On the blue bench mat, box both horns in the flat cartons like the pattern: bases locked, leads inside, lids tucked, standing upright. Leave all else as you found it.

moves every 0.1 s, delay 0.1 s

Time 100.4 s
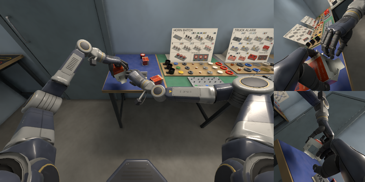C546 R489593365461564566443427536024t515528624i521566625m504566625r488567622l472569610e596556303 L475587377525597508408526470081t515500625i524404626m506405625r490458556l478458551e409574303 E500546

R480505491e481504511
R482504494501503501500e480505511
R488502501503510501500e476506512
R492501507504515501500e471508513 Lt503488501i499505501r500499500
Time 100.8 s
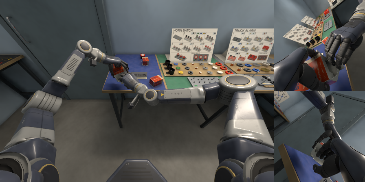C546 R480596362462563568444426537023t515528624i521564624m504566625r488567622l472569610e589558307 L474588377524597508408526470081t513501625i524405626m506405625r490458556l478458551e409574302 E500546

R492500509505517502500i501505502e467510513 Lt506488501i498504501
R496497505507515503500i500502501e473514509
R503488498512508505500e491517502 Lt501488501
R507482495519501509500i500499500e502518498
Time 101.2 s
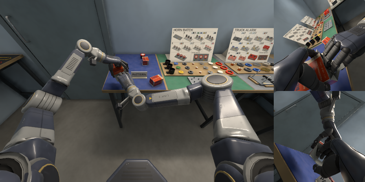C546 R478595366477557579456421543024t515527624i521567626m504566625r488567622l472569610e577562312 L475588377525597508408526470081t517501625i523404626m506406626r490457556l478458551e409574302 E500546

R504484497526495512500e501523497 L501500498
R500487502531492513500e493523499 Lt498488501i501505501
R498492504533491514500e484522501
R496496504529491512500
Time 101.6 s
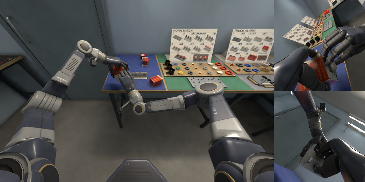C546 R479588366467520592469405509024t515527624i521566626m504566625r488567622l472569610e576572312 L475588377525597508408526470081t516501625i523404626m506406626r490457556l478458550e409574302 E500546

R497498504518493507500
R498499505510496504500
R499499506507498503500
R499500505505499502500
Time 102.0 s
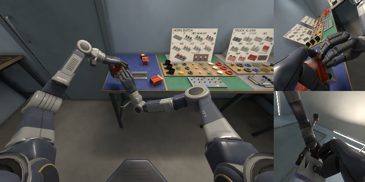C546 R477585368457486589482404477024t515527624i521566626m504566625r488567622l472569610e569578312 L475588376525597508408526470081t515501625i524404626m506406626r490457556l478458550e409574302 E500546

R500500503
R502500496499500500500
R507499484495501498500
R519495480491502496500
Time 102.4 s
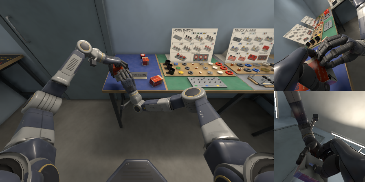C546 R477585369456482588484405473024t515527624i521566626m504566625r488567622l472569610e567579312 L475588376525597508408526470081t515501625i524404626m506406626r490457556l478458550e409574302 E500546

R541486489485501493500e554468490
R557480497481500490500e566450481
R562479500479499490500e567440469 Le502499502
R552483499482499492500e550446467
